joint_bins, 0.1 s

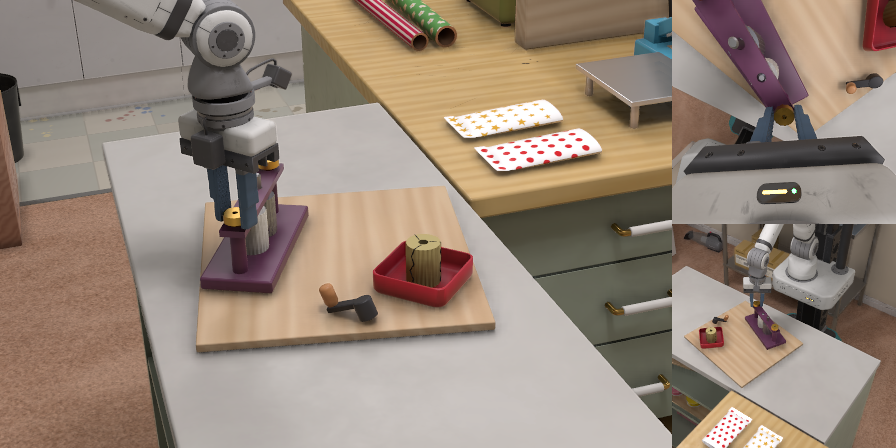R joints -4 14 109 0 56 149, 528 34 109, 1 0 -100, 58 -81 1, 29. Torso joints 416. Camera 299 -1129 708, 26 85 -47, 95 -31 -4

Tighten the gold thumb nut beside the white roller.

127 129 127 127 129 137 77 128
